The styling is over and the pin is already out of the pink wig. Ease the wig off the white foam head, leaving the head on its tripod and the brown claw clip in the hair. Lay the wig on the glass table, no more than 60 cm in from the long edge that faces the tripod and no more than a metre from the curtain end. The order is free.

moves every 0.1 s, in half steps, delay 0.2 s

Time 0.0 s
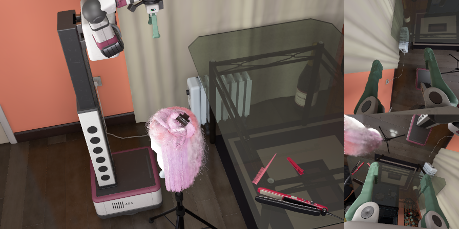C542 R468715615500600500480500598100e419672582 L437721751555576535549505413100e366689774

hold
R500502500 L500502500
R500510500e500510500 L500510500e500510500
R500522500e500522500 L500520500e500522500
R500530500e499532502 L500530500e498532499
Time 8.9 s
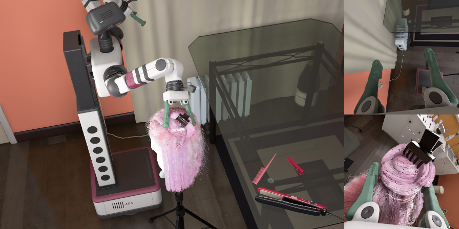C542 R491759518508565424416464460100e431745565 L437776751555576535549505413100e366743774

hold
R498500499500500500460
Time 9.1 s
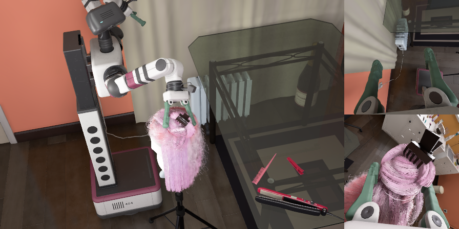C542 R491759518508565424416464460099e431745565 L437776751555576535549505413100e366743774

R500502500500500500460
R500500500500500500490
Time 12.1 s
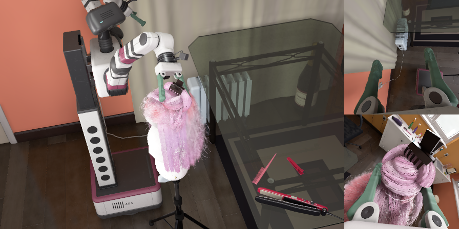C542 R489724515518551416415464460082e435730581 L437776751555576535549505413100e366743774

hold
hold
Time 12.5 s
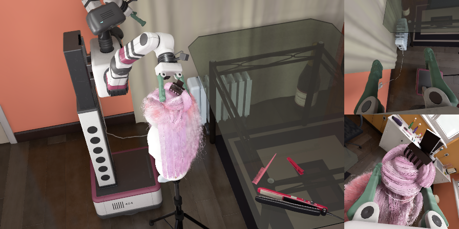C542 R489724515517552416415464460082e435730581 L437776751555576535549505413100e366743774

hold
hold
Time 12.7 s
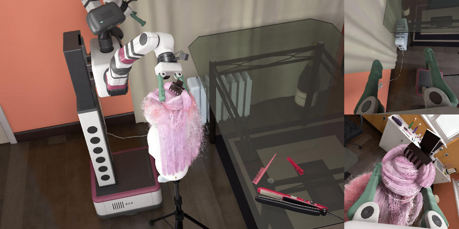C542 R489724515517552416415464460082e435730581 L437776751555576535549505413100e366743774

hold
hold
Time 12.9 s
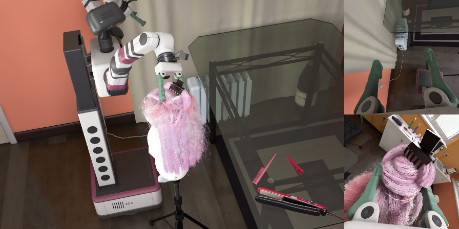C542 R489724515517552416415464460082e435730581 L437776751555576535549505413100e366743774

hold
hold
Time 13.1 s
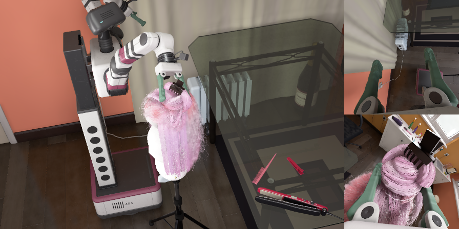C542 R489724515517552416415464460082e435730581 L437776751555576535549505413100e366743774

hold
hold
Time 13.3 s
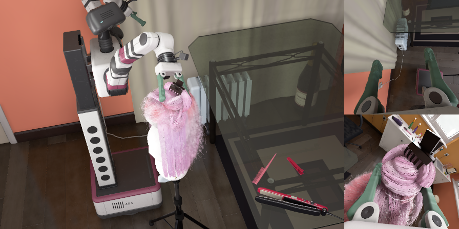C542 R489724515517552416415464460082e435730581 L437776751555576535549505413100e366743774

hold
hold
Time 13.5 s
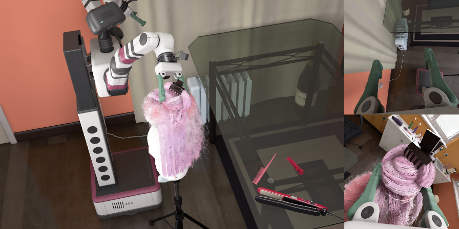C542 R489724515517552416415464460082e435730581 L437776751555576535549505413100e366743774

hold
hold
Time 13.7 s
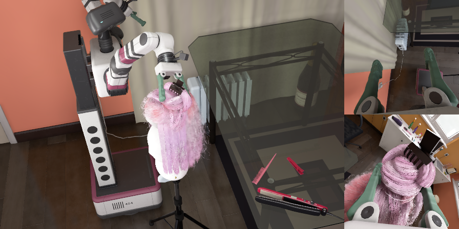C542 R489724515517552416415464460082e435730581 L437776751555576535549505413100e366743774

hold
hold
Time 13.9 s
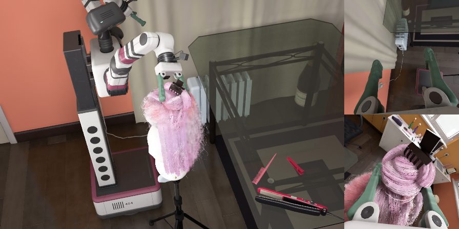C542 R489724515517552416415464460082e435730581 L437776751555576535549505413100e366743774

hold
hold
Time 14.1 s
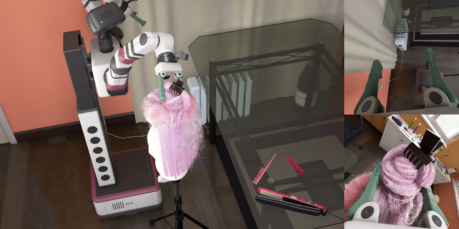C542 R489724515517552416415464460082e435730581 L437776751555576535549505413100e366743774

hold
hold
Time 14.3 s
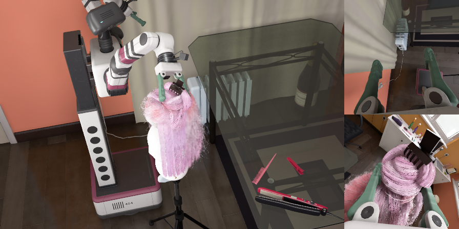C542 R489724515517552416415464460082e435730581 L437776751555576535549505413100e366743774

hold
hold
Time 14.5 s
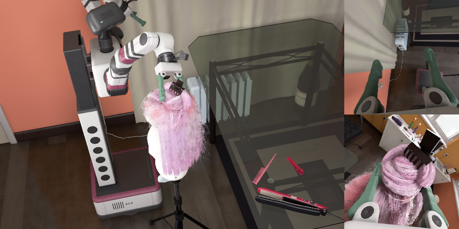C542 R489724515517552416415464460082e435730581 L437776751555576535549505413100e366743774

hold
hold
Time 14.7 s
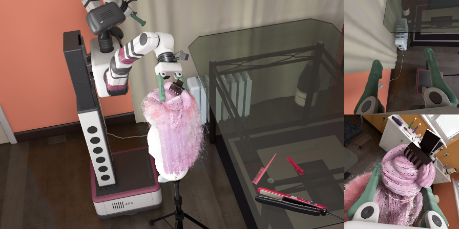C542 R489724515517552416415464460082e435730581 L437776751555576535549505413100e366743774

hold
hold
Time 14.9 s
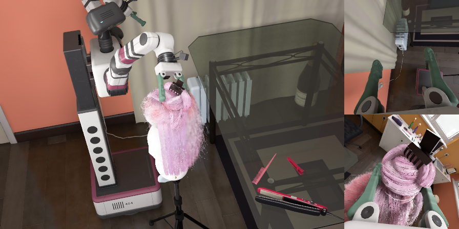C542 R489724515517552416415464460082e435730581 L437776751555576535549505413100e366743774

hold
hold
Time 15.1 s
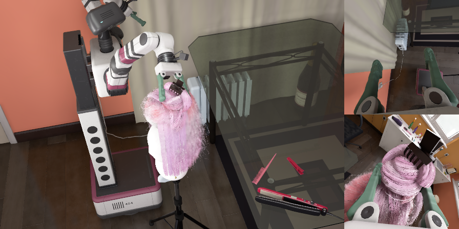C542 R489724515517552416415464460082e435730581 L437776751555576535549505413100e366743774

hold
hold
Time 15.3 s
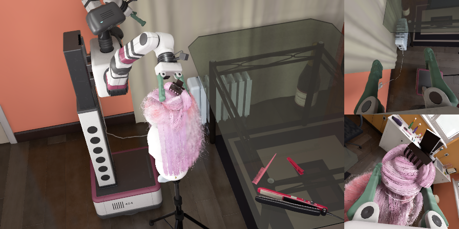C542 R489724515517552416415464460082e435730581 L437776751555576535549505413100e366743774

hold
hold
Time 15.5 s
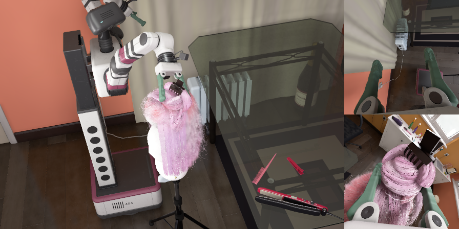C542 R489724515517552416415464460082e435730581 L437776751555576535549505413100e366743774

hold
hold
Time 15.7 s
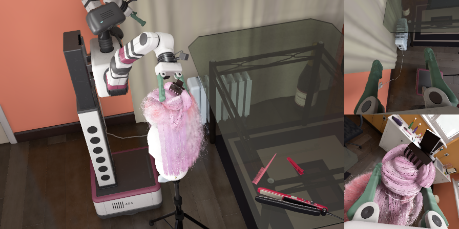C542 R489724515517552416415464460082e435730581 L437776751555576535549505413100e366743774

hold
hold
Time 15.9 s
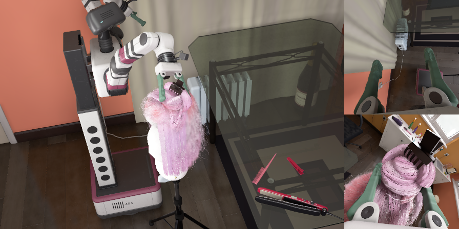C542 R489724515517552416415464460082e435730581 L437776751555576535549505413100e366743774

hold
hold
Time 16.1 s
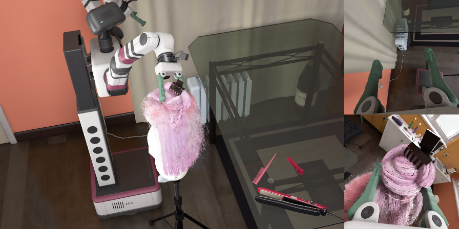C542 R489724515517552416415464460082e435730581 L437776751555576535549505413100e366743774

R502498507503496499500
R506498513503494497500
R510498520504490495500
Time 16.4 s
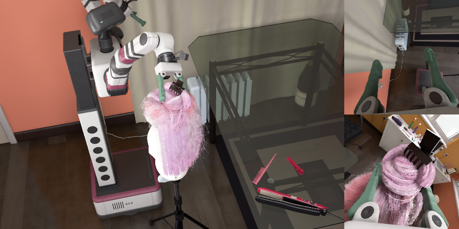C542 R489724515518552416416464460082e435730581 L437776751555576535549505413100e366743774

R518498529505484491500
R523498539508476488500
